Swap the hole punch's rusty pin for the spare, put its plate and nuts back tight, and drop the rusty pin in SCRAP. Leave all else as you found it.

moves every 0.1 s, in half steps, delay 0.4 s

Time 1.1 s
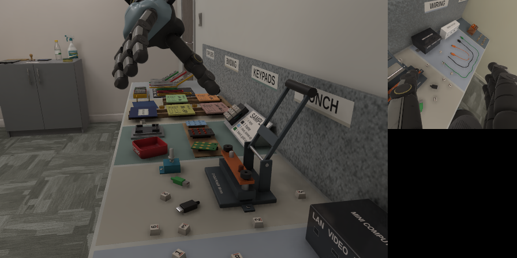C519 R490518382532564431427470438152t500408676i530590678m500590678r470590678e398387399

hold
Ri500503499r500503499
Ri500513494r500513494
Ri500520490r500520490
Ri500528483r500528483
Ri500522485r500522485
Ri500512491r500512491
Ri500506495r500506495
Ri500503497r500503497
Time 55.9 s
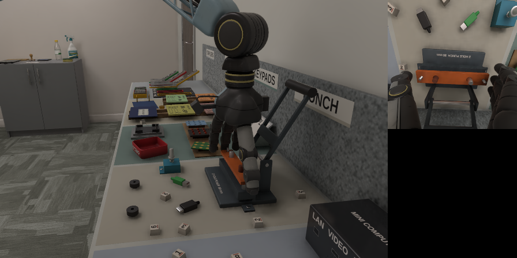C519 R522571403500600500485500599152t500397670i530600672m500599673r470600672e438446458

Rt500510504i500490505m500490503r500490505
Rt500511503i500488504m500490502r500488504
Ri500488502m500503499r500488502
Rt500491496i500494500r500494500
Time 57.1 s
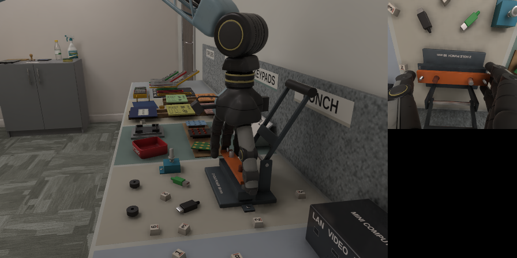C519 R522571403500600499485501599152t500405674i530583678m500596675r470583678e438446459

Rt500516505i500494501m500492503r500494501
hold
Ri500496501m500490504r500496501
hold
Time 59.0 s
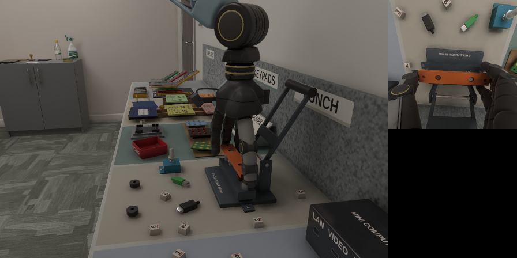C519 R522566402500600499485501599152t500413677i530574680m500596675r470574680e437444459

R394498473500502500500
R388500470m500483507e459442500
R386502470e460444496
R386502470e462448495
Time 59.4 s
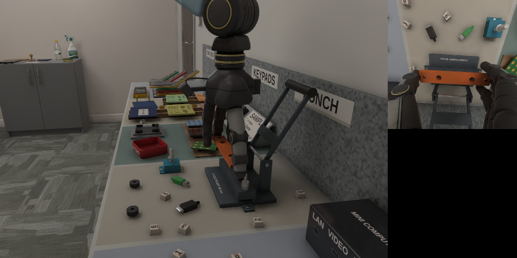C519 R515561401500600499484501599152t500415677i530573680m500597675r470573680e433438460

R388502472498502502500e464454493
R394502473
R407508476
R426516478t500510502m500482507
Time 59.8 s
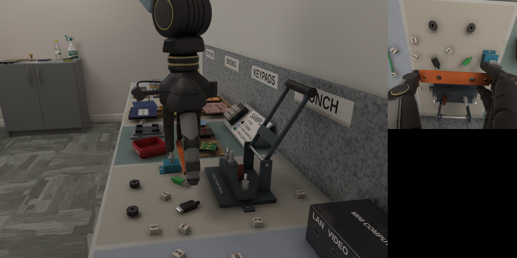C519 R492562395501600500485500599152t500415677i530573680m500597675r470573680e424426460

R454524487
R478528494
R494520499
hold
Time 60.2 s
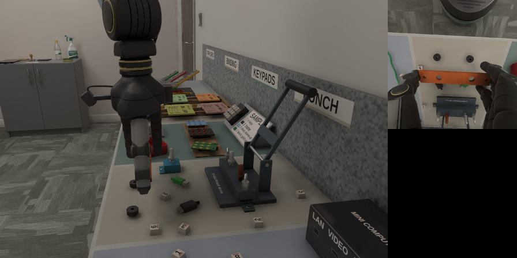C519 R471563389501600499486501599152t500415677i530573680m500597675r470573680e417417457

hold
hold
R500518498500500498500
R497536496501500496500
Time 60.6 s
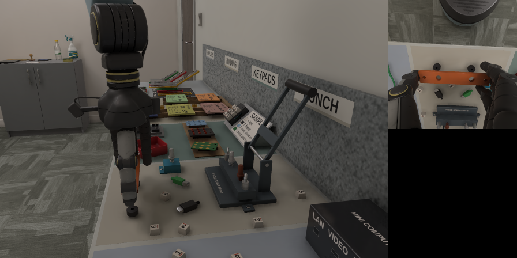C519 R466568388500600499486501599152t500415677i530573680m500597675r470573680e419417456

R497544496
R498538498502500498500
R500528500
R500520500
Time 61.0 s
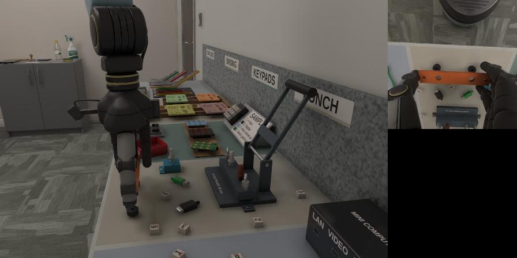C519 R466570388501600499486501599152t500415677i530573680m500597675r470573680e419418456

R500512500
R500508500t500508503m500486506
R500504500t500502501m500495502
Rt500499500m500501500
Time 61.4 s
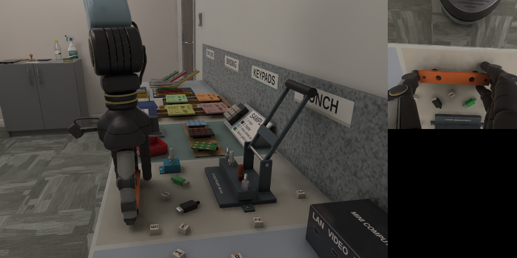C519 R466578388502600500486501599152t500415677i530573680m500597675r470573680e424421453

Ri500501500m500501499r500501500
Rm500501499r500502500
Rt500499500i500502500
Rt500497500i500504500m500503498r500504500
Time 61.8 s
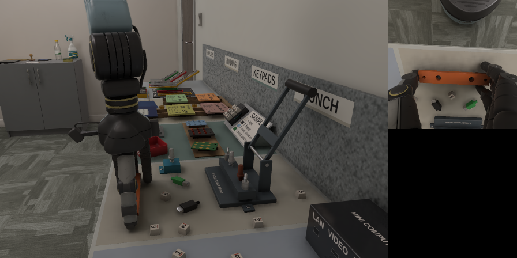C519 R466579388502600500486500599152t500413676i530573680m500597675r470573680e426423452

Rt500493499i500513499m500505496r500509500
Rt500491497i500521495m500506495r500517496
Rt500490495i500519493m500507494r500519493
Rm500504497
Rm500501499r500508496
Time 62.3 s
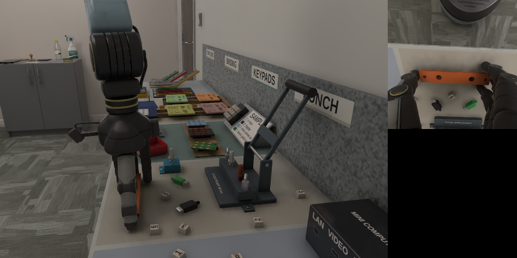C519 R466579388502600500486500599152t500412676i530575680m500599674r470575680e426423452

Rm500498501
Rm500497502
hold
Rm500497503r500501500
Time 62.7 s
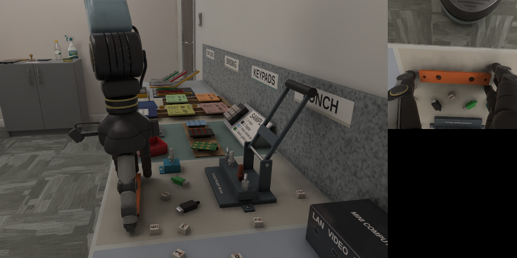C519 R466579388503600500486501599152t500402673i530596675m500606668r470595675e426423453

Rm500497502
Rm500497502
Rm500497502
R500498500m500497502
R500482500
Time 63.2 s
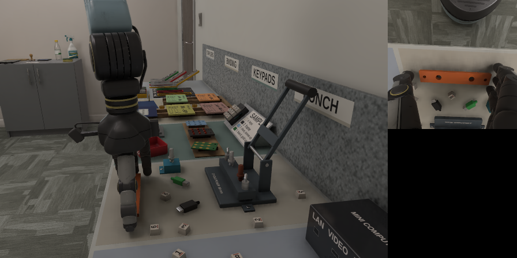C519 R466579388503600500486501599152t500399671i530598673m500604670r470598673e426423453

R500462500
R498450500
R498452500
R500468500
hold
